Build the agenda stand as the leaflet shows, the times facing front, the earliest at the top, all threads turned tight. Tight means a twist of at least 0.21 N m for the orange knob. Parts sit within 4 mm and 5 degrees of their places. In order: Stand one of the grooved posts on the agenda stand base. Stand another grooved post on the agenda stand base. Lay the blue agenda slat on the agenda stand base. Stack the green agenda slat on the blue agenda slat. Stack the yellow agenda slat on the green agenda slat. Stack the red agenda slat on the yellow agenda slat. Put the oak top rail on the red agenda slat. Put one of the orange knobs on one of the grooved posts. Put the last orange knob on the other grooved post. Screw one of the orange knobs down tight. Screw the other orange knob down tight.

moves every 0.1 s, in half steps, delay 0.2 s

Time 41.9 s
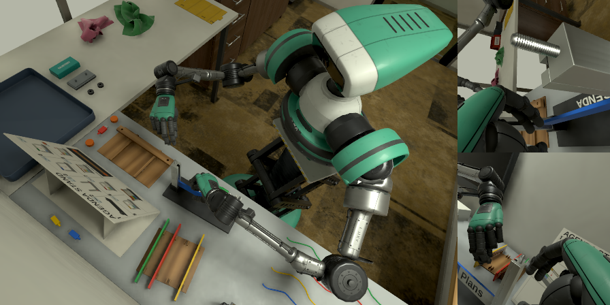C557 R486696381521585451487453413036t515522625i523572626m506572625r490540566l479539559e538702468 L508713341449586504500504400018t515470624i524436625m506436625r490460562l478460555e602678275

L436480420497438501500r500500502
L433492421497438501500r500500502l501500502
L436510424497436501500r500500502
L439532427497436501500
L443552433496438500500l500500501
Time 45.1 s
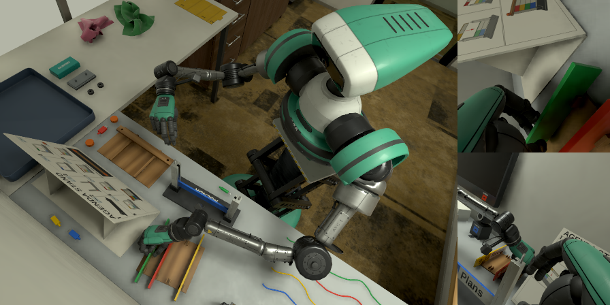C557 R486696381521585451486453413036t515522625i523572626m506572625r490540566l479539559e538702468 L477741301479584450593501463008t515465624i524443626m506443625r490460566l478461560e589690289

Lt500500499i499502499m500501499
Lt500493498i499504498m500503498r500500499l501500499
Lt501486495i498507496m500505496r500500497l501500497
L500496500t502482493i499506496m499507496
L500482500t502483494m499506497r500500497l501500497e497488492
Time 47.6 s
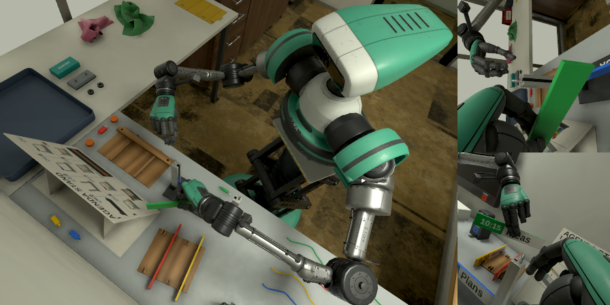C557 R486696381521585451486453413036t515522625i523572626m506572625r490540566l479539559e538702468 L499696329442581500504503400000t515462624i524447625m507447625r490457556l478459551e601670272

L557466571501566503500e467498512
L546494558499552502500e473506513
L531516541500536500500
L517522522501520498500
L508508507
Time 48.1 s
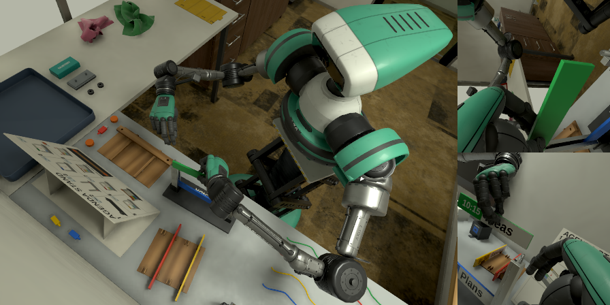C557 R486696381521585451487453413036t515522625i523572626m506572625r490540566l479539559e538702468 L513689346448580529455503411000t515462624i524447625m507447625r490457556l478459551e595669274

hold
hold
hold
L499510497502500501500
L499520497504500502500
L499526497i498508497m498509495
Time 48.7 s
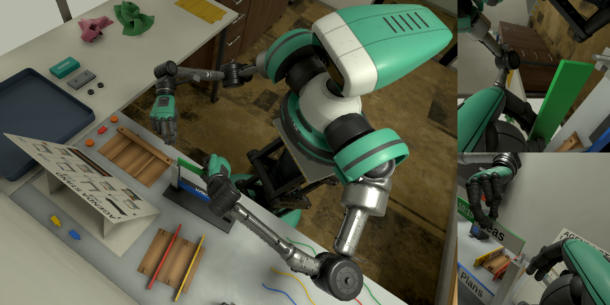C557 R486696381521585451487453413036t515522625i523572626m506572625r490540566l479539559e538702468 L514691348450580532449503414000t515462624i524447625m507447625r490457556l478459551e594671275

L501530498
L500550500
L500570500
L500582500
L500582500e513522505
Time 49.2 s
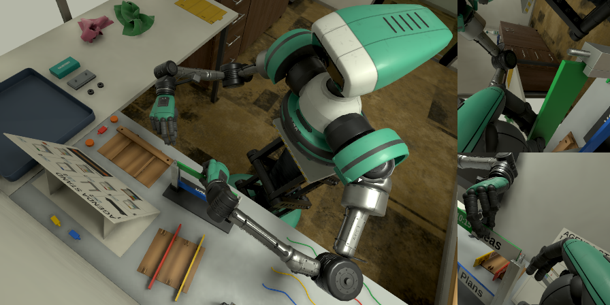C557 R486696381521585451486453413036t515522625i523572626m506572625r490540566l479539559e538702468 L514698348449579534449504414000t515462624i524447626m505447625r490457556l478459551e596674276

L500576500
L500566500
L502546501
L502524501
hold
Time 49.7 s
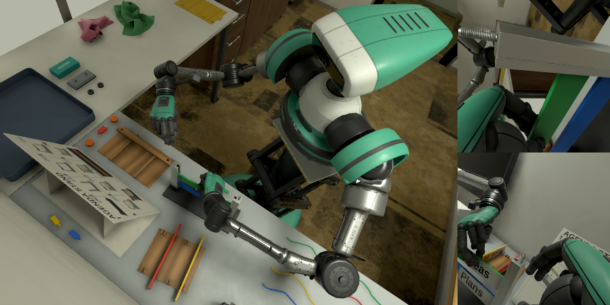C557 R486696381521585451486453413036t515522625i523572626m506572625r490540566l479539559e538702468 L514718348450579534449505414000t515462624i524447626m505447625r490457556l478459551e598681278

L500502500
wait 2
L500500500t501488496i499506498m500507497
L500498500t500496499i500502499m500502499
L500496500t500501500i500499500m500499500
L501488498500498500500t500501500i500499500m500499500
L505462493500484500500t500502500i499498500m500498500
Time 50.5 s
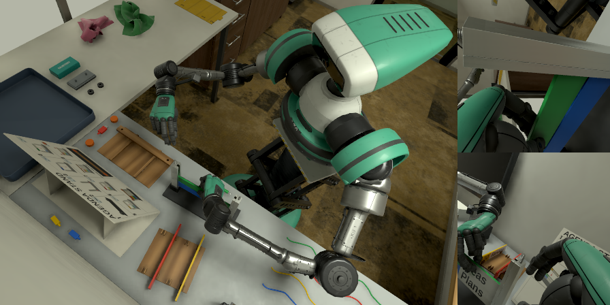C557 R486696381521585451486453413036t515522625i523572626m506572625r490540566l479539559e538702468 L514721348449579534450504414001t515463624i524446626m505447625r490457556l478459551e598682278

L512436487500470500500t500502500i500498500m500498500
L517440479499454497500t500505500i500493500m500493500r500501501l500501501
L520458473499444497500t500505500i500492500m500492500r500501502l501502503e561458467
L514480460502440496500r500502506l501502505
L504488448501440498500m501497500r500501504
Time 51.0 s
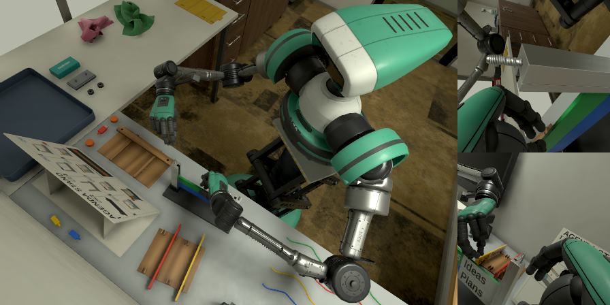C557 R486696381521585451486453413036t515522625i523572626m506572625r490540566l479539559e538702468 L516711345445580523467504406009t514466624i524443626m505443625r490457556l478459551e605677274

L492498434502438496500
L484504422500438496500r500502503l500500502
L477510413500438496500r500502503
L473514407499438497500r500501503l500500502
L472522404499438497500r500500502
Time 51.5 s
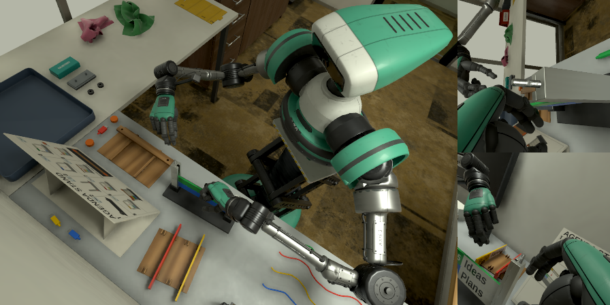C557 R486696381521585451486453413036t515522625i523572626m506572625r490540566l479539559e538702468 L516709330443582493519505402019t515470624i524436626m506436625r490459562l479461556e618669269

L473528407499438497500l501500502
L477536413499438497500r500499501
L480542418499438497500r500499501
L484552424500438496500
L486560429500440496500
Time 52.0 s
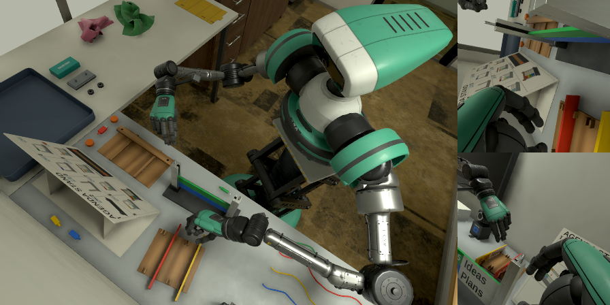C557 R486696381521585451486453413036t515522625i523572626m506572625r490540566l479539559e538702468 L510715306457583465567503426019t515470624i524436626m506436625r490461565l479461559e622669269

L490566446499454497500
L495564465498470499500
L500544485498484499500
L500518496
hold
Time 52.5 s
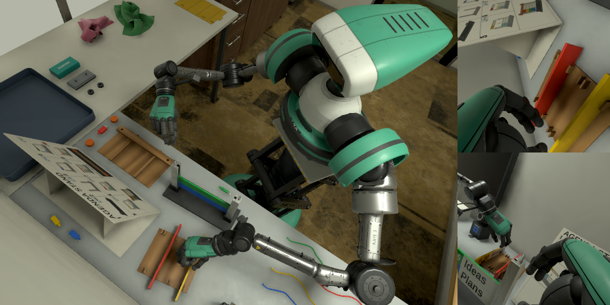C557 R486696381521585451486453413036t515522625i523572626m506572625r490540566l479539559e538702468 L507729290478584451592501460019t515470624i524436626m506436625r490460566l479461559e618678272

hold
hold
L501520498
L503538497503500499500
L503548497
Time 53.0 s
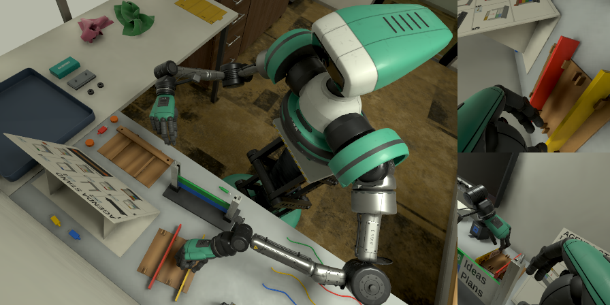C557 R486696381521585451486453413036t515522625i523572626m506572625r490540566l479539559e538702468 L507732289479584450593501463019t515470624i524436626m506436625r490460566l479461559e618680273

L501540498500500500500
L500524500
hold
hold
hold
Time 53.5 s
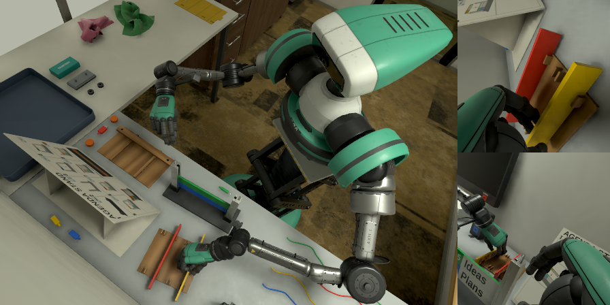C557 R486696381521585451486453413036t515522625i523572626m506572625r490540566l479539559e538702468 L508741288479584451593501463019t515470624i524436626m506436625r490460566l479461559e618683275

hold
Lt500498500i500504500m500503500
Lt500496500i500506500m500505500
Lt500496500i500506499m500505500
Lt500496500i500507499m500505500
Lt500496500i500506500m500505500
Lt500496500m500505500
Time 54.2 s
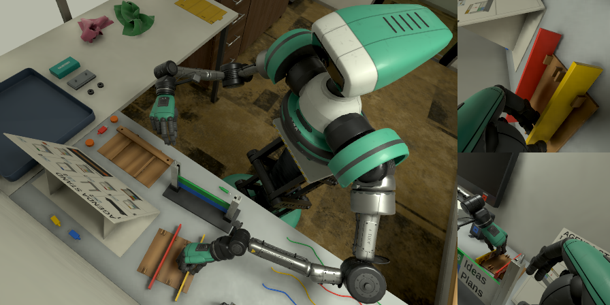C557 R486696381521585451486453413036t515522625i523572626m506572625r490540566l479539559e538702468 L508741288479584450593501463010t515467624i524442625m506441625r490460566l479461559e618683275

Lt500496500i500505500m500505500
Lt501498499i499503499m500501499
Lt501491497i499505498m499503498r500500498l500500499
Lt502485494i498508496m499506496r500500497l500500497
L500498500t502483494m499507496
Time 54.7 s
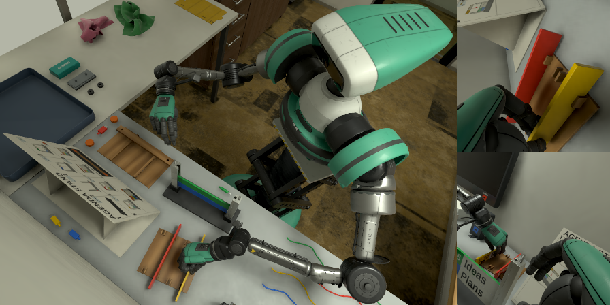C557 R486696381521585451486453413036t515522625i523572626m506572625r490540566l479539559e538702468 L508741288479584450593501463003t515464624i524447626m506446625r490460566l479461559e618683275

L500482500i498509496m500508496r500500497l501499497e499488493
L500464500r500500497e498480488
L500444500m500507497l501499498
L501440503r500500497l500500498
L500456500
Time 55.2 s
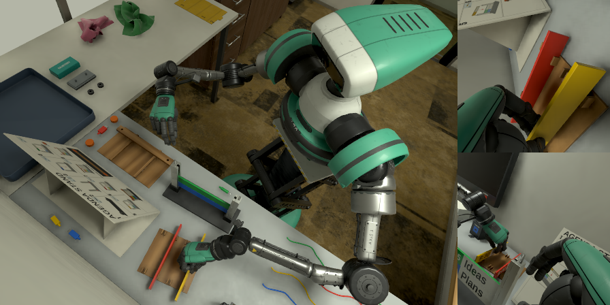C557 R486696381521585451486453413036t515522625i523572626m506572625r490540566l479539559e538702468 L508737288479584450593501463001t515462624i525447625m507446625r490460561l479460555e618681274

Lr500499497l500500498
hold
L500498500
Lr500499499l500499499
L503492510500514500500
L504482521502538501500
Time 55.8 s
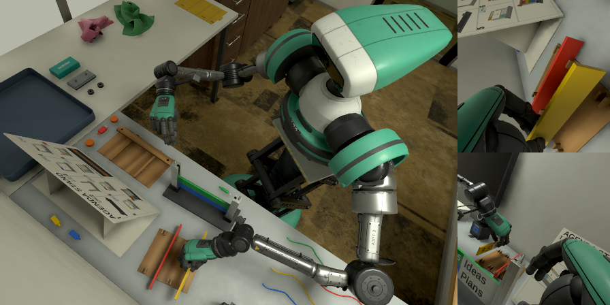C557 R486696381521585451486453413036t515522625i523572626m506572625r490540566l479539559e538702468 L508730288479584450593501463001t515462624i525447625m507446625r490459558l479460552e618678272

L506464537504558502500r499499499l500499499
L506448554504566502500
L503434566504566502500
L501426576504566502500
L500420580504566502500
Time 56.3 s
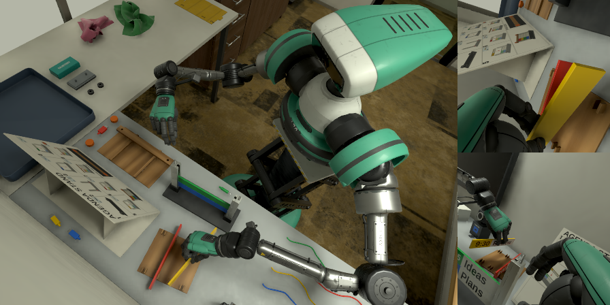C557 R486696381521585451487453413036t515522625i523572626m506572625r490540566l479539559e538702468 L508723296464585461575502434001t515462624i525447625m507446625r490458556l478458551e621671269

L498416584504568502500
L497416585504568502500
L499416586504568502500
L503420588504568502500
L507424589504566500500
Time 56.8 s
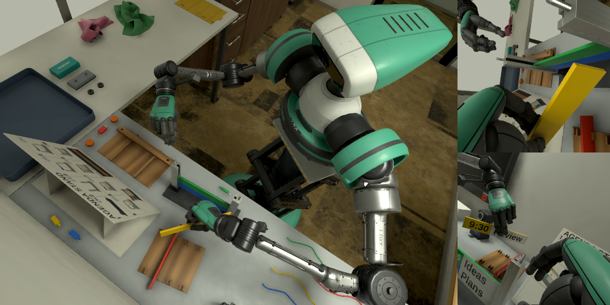C557 R486696381521585451486453413036t515522625i523572626m506572625r490540566l479539559e538702468 L507704316448584489528505404001t515462624i525447625m507446625r490458556l478458551e615667268

L514436592504566500500
L526452595504566502500e427502526
L529482581504554502500e448504522
L525518556502536501500
L516534530501518498500
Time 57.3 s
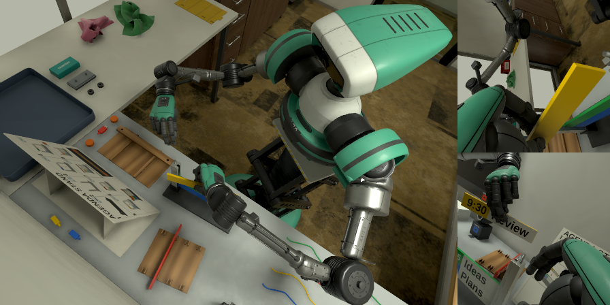C557 R486696381521585451487453413036t515522625i523572626m506572625r490540566l479539559e538702468 L510687340449583522471507405001t515462624i525447625m507446625r490458556l478458551e596669273

L506522511500508500500
hold
hold
hold
L499508497501498498500
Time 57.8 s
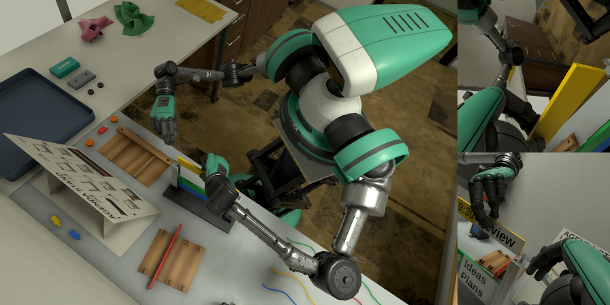C557 R486696381521585451486453413036t515522625i523572626m506572625r490540566l479539559e538702468 L514690348454583531454508411001t515462624i525447625m507446625r490458556l478458551e592671275

L500518496
L500526496
L501530498
L500548500
L500568500
L502576501
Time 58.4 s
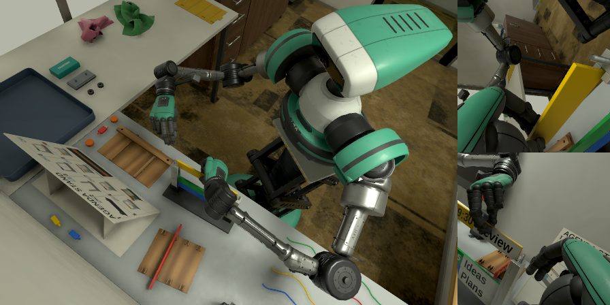C557 R486696381521585451486453413036t515522625i523572626m506572625r490540566l479539559e538702468 L514695348454583531455508411001t515462624i525447625m507446625r490458556l478458551e594673276

L502566501
L500544500
L500524500
hold
hold
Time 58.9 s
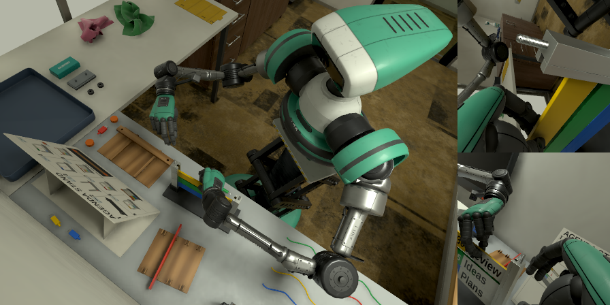C557 R486696381521585451486453413036t515522625i523572626m506572625r490540566l479539559e538702468 L514711348454583531455509411001t515462624i525447625m507446625r490458556l478458551e596679277

hold
L500500500t502488496i498507498m499506497r500499500
L500498500t501496499i499502499m500502499r500499500
L500496500t500501500i500499500m500499500r500501500
L501488498500496500500t500501500r500501500e502488494
L498454495500484500500t500502500i500498500m500498500e509474484
L495422487498468499500t500502500i500498500m500498500
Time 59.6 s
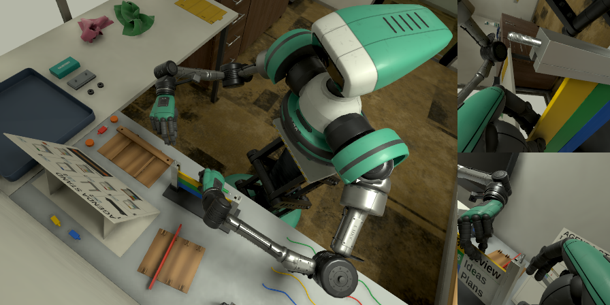C557 R486696381521585451486453413036t515522625i523572626m506572625r490540566l479539559e538702468 L514711348454583531455508411004t515464624i525446625m507445625r490458556l478458551e596679277

L486430471498452499500t500505500i500493500m500493500r500500501l500501501
L477462456498440499500t500505500i500491500m500492500r500502503
L467498439498434499500i499493500m500494500r500501506l501502505
L461518428496432498500l501501503
L455532421496432498500r500500503l501501506
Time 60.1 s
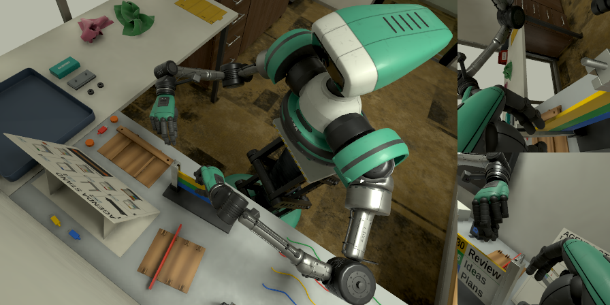C557 R486696381521585451487453413036t515522625i523572626m506572625r490540566l479539559e538702468 L510699340447584511490507401016t515469624i525438625m507437625r490459558l478459552e601672273

L452538417496432498500r500500502
L451542415496432500500r500500502l500501504
L452544416496430500500r500500502
L454548418496430498500r500500502
L456554423496430498500r500500502
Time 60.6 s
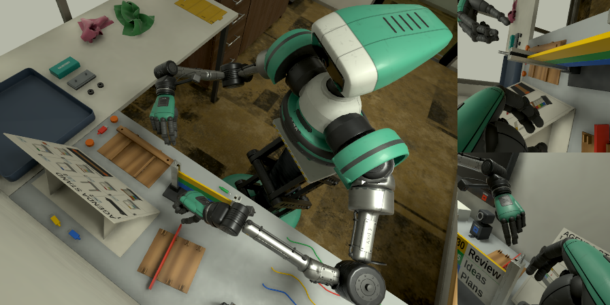C557 R486696381521585451486453413036t515522625i523572626m506572625r490540566l479539559e538702468 L498708318452585478548504412019t515470624i524436625m507436625r490460564l478461559e606671271

L459564436496432498500
L467572450496434500500
L478580469496448500500
L489580485496466500500e480538528
L498554495498482499500
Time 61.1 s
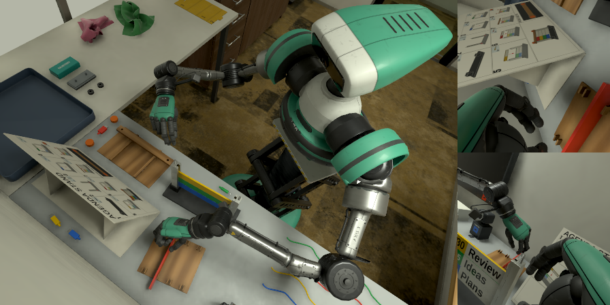C557 R486696381521585451486453413036t515522625i523572626m506572625r490540566l479539559e538702468 L489723301474585454588502453019t515470624i524436625m507436625r490460566l478461560e600679276

L501522498
hold
hold
L501520498
L502538496
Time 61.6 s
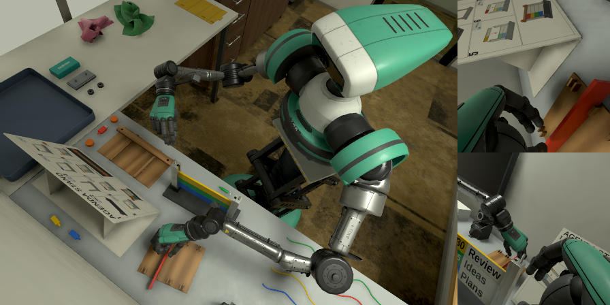C557 R486696381521585451487453413036t515522625i523572626m506572625r490540566l479539559e538702468 L489732300479584450593501463019t515470624i524436625m507436625r490460566l478461560e598684280

L502548496
L501540498
L500524500
L500508500
hold
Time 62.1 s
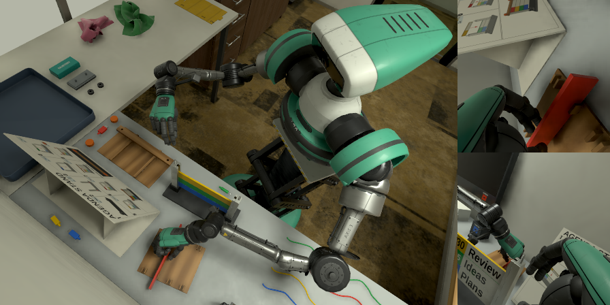C557 R486696381521585451486453413036t515522625i523572626m506572625r490540566l479539559e538702468 L489741299479584450593501463019t515470624i524436625m507436625r490460566l478461560e598687281

L502500501
hold
Lt500496500i500505500m500505500
hold
Lt500496500i500505500m500505500
Lt500496500i500506500m500505500
Li500505500m500505500
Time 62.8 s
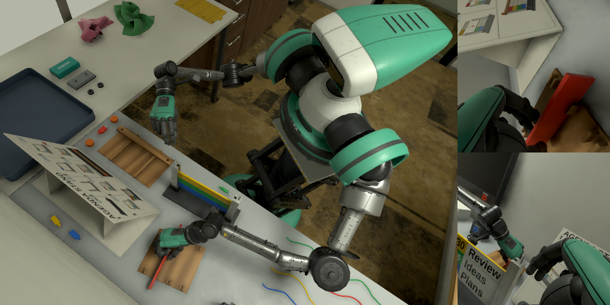C557 R486696381521585451486453413036t515522625i523572626m506572625r490540566l479539559e538702468 L489741299479584450593501463013t515468624i524440626m507440625r490460566l478461560e598687282

Lt500496500i500506500m500506500
Lt500496500i500505500m500506500
Lt501497499i499502499m499502499
Lt501491497i498505497m499504497r500500498l501499498
Lt502484494i498507496m499506495r500500497
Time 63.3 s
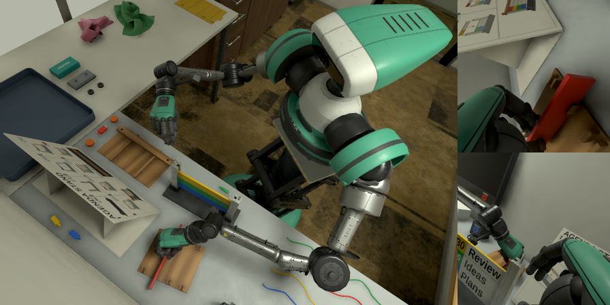C557 R486696381521585451486453413036t515522625i523572626m506572625r490540566l479539559e538702468 L489741299479584450593501463003t515464625i524446626m507446626r490460566l478461560e598687282

L500490500t502483494m499507496l501499497
L500472500i498508497m499508496r500500497
L500452500r500500497l500500498
L500440500i498509497l500500498
L500446500m500507497r500500497l500500498
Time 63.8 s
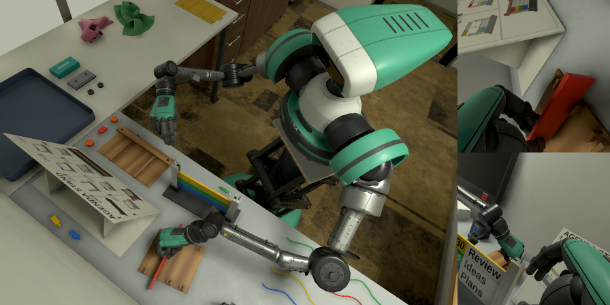C557 R486696381521585451486453413036t515522625i523572626m506572625r490540566l479539559e538702468 L489739299479584450593501463001t515462624i524447625m506447625r490460563l479460557e598687281

L500470500
Lr500499497l500499498
hold
hold
L509488510500526500500r500499498l500499498
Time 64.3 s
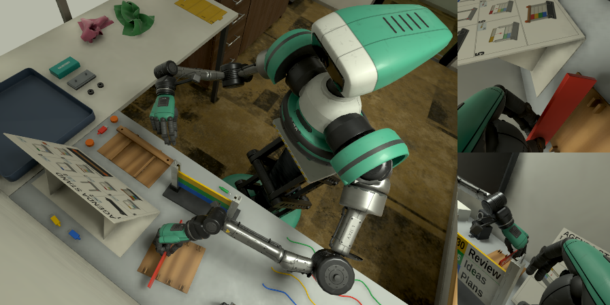C557 R486696381521585451486453413036t515522625i523572626m506572625r490540566l479539559e538702468 L489729299479584450593501463001t515462624i524447625m506446625r490459558l478459553e598684279

L517474522500552500500
L528452533502564501500
L533438542504564500500r499499499
L538422550504566500500
L537414556502566501500
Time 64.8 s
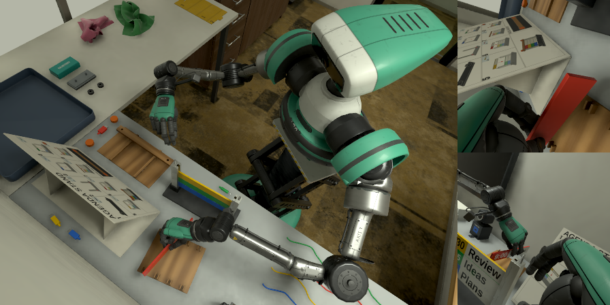C557 R486696381521585451486453413036t515522625i523572626m506572625r490540566l479539559e538702468 L492723304464584460576501435001t515462624i524447625m506446625r490458556l478458551e603678275

L540410562502566501500
L541412564503566499500
L544420566504568500500
L544426568504568500500
L544436572503566499500e472490504
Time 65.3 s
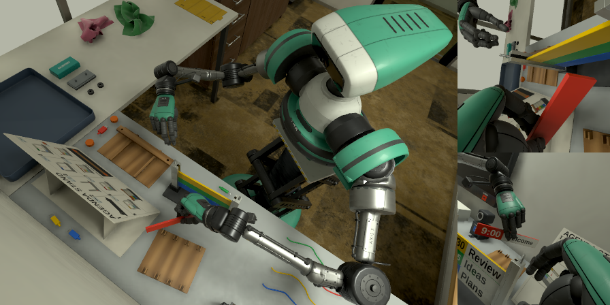C557 R486696381521585451486453413036t515522625i523572626m506572625r490540566l479539559e538702468 L501702320448585486529503404001t515462624i524447625m506446625r489458556l478458551e607668270

L543444574503566499500e462492508
L544454577503566499500
L543466574503564499500
L536494560503552499500
L525518540503538499500
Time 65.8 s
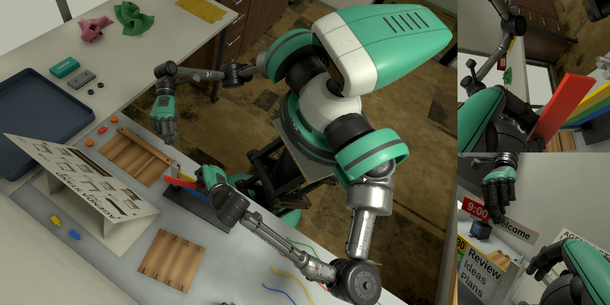C557 R486696381521585451487453413036t515522625i523572626m506572625r490540566l479539559e538702468 L512688339449584518473504404001t515462624i524447625m506446625r489458556l478458551e600666271

L513522521503520499500
hold
hold
hold
L500508500
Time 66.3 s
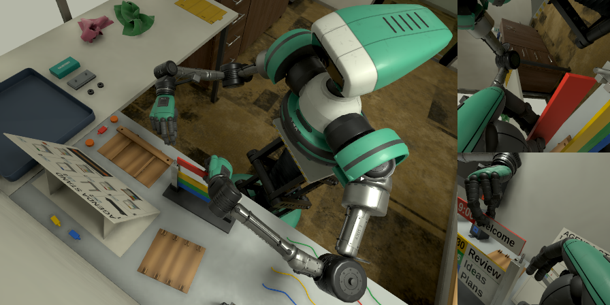C557 R486696381521585451486453413036t515522625i523572626m506572625r490540566l479539559e538702468 L516691347455584530452506412001t515462624i524447625m506446625r489458556l478458551e594669274

L501518498501500498500
L501524498
L501528498
L500540500
L502550501
L502540501e509508499
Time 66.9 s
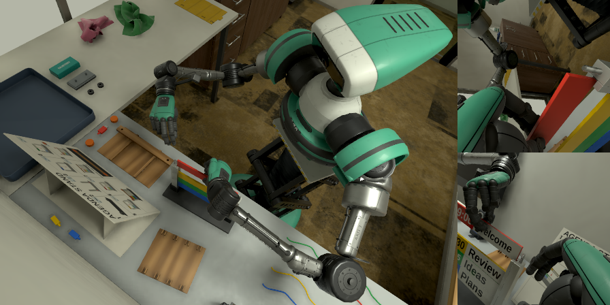C557 R486696381521585451486453413036t515522625i523572626m506572625r490540566l479539559e538702468 L516695346456584531452507412001t515462624i524447625m506446625r489458556l478458551e595670274

L501522498
hold
L500502500
hold
hold
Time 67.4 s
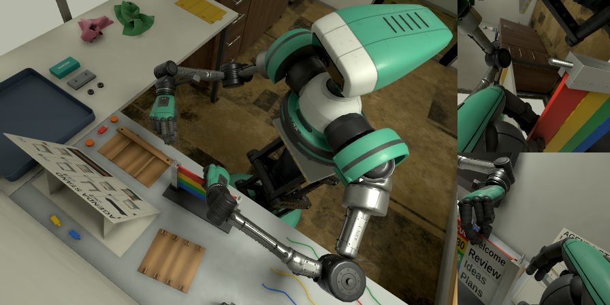C557 R486696381521585451487453413036t515522625i523572626m506572625r490540566l479539559e538702468 L517703346456584531453507412001t515462624i524447625m506446625r489458556l478458551e596672275

L500500500t501492497i499504498m500504498
L500498500t501500500i500500501m500501500
L500496500t500501500i500499500m500499500
L500486500500498500500t500501500i500498500m500498500
L498452495505488498500t500501499i500495500m500497499
L496414490513476495500t500502500i500497500m500497500
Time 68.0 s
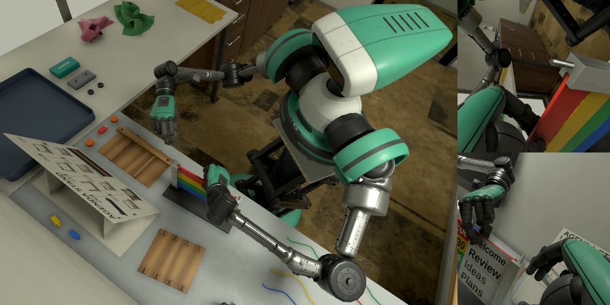C557 R486696381521585451486453413036t515522625i523572626m506572625r490540566l479539559e538702468 L517703346456584530453507412004t515465624i524446626m507445626r489458556l478458551e596672275

L494404482522462489500t500508500i500490499m500491500r500500503l501502502
L492414477528452485500t500514500i500486499m500486500r500501504l500501503
L491422475530446484500t500514500i500485500m500486500r500502507l501502506e548474479
L491422475532444485500t500508500l500500504e550470479
L491422475532444485500r500500504l500500502e549468481
